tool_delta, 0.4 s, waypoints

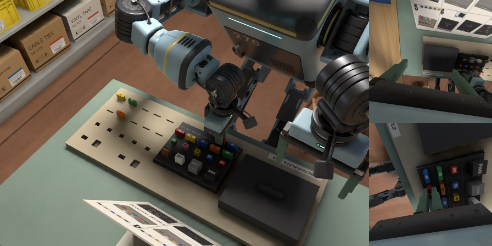R 76 756 581, 0 100 0, -52 0 -85, 8. L 210 533 327, 0 100 0, -79 0 62, 110. Camera 819, -2 76 64, 100 3 0

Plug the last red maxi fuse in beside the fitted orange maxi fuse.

R500500519500500500492 L500500500
